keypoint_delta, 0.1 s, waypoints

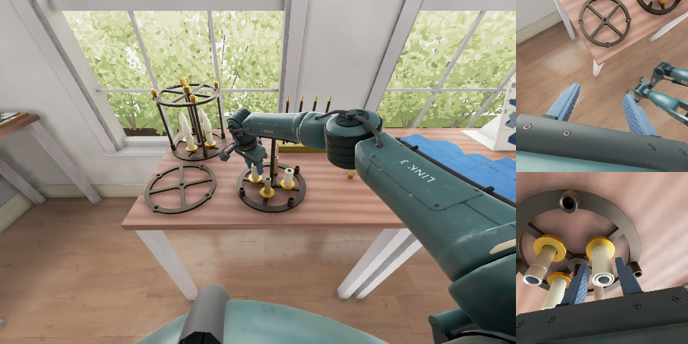R -10 444 531, 18 96 20, -72 0 69, 42. L -511 160 241, 30 90 31, 72 0 -69, 68. Base. Camera 514, 0 66 75, 100 0 0

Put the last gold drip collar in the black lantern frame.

R500491499500500502500500502 L500500500
